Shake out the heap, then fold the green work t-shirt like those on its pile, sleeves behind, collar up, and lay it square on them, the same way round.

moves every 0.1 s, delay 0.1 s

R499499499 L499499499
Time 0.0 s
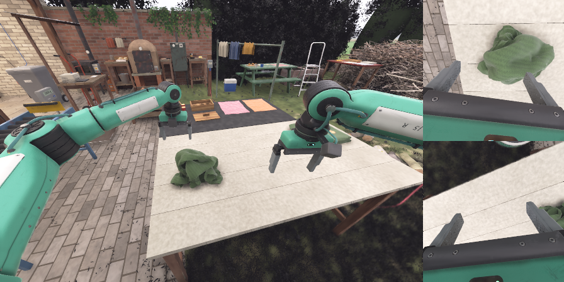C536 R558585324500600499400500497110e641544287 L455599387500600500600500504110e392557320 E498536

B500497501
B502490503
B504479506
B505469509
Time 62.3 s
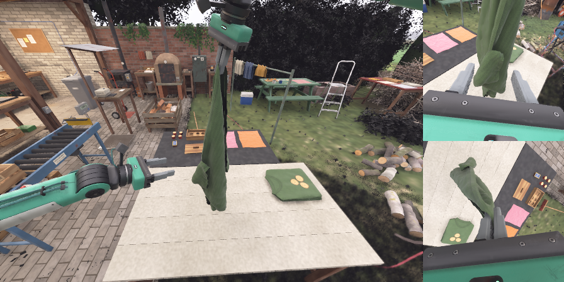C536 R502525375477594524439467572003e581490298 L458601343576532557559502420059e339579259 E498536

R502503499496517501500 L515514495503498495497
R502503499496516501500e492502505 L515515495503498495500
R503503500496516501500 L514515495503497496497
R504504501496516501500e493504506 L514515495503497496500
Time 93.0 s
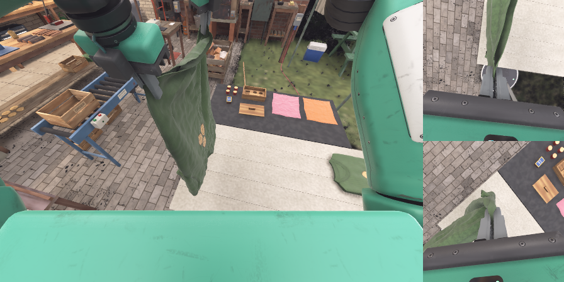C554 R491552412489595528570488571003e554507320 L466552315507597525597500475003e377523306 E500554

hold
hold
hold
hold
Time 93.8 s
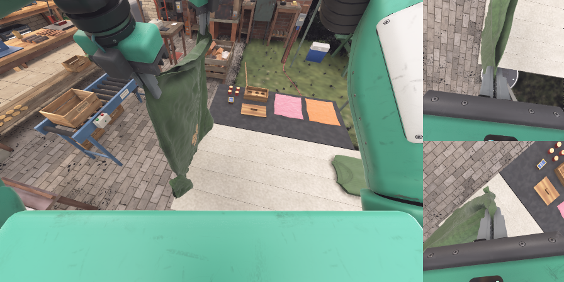C554 R490552412488595528570488571003e551508320 L465552315506597525597500475003e375524306 E500554

R504498496 L504499497
hold
hold
hold
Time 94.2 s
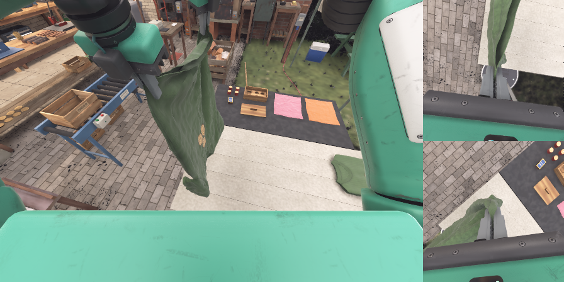C554 R490551412488595528570488571003e550508321 L465552315506597525597501475003e373524307 E500554

hold
hold
hold
hold
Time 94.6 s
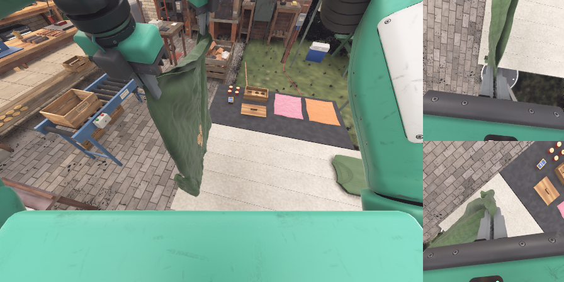C554 R490552412488595528570488571003e551508321 L465552315506597525597500475003e374524307 E500554

hold
hold
hold
hold
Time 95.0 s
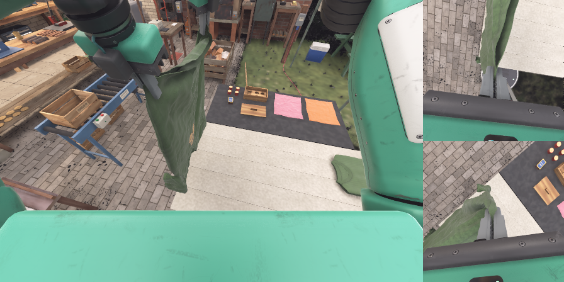C554 R490552412488595528570488571003e550508321 L465552315506597525597500475003e373524307 E500554

hold
hold
hold
hold
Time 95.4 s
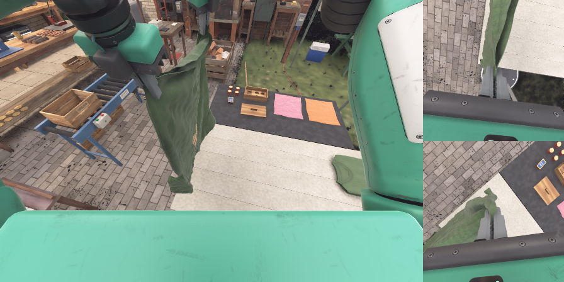C554 R490552412488595528570488571003e551508321 L465552315506597525597500475003e374524307 E500554

hold
hold
hold
hold
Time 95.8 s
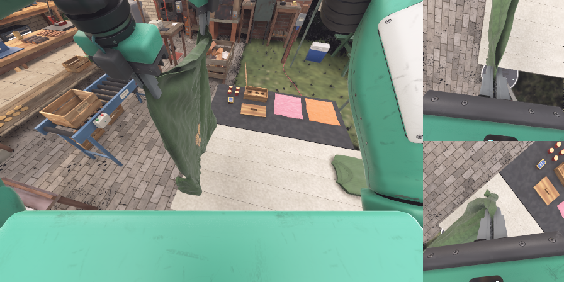C554 R490552412488595528570488571003e551508321 L465552315506597525597500475003e374524307 E500554

hold
hold
hold
hold
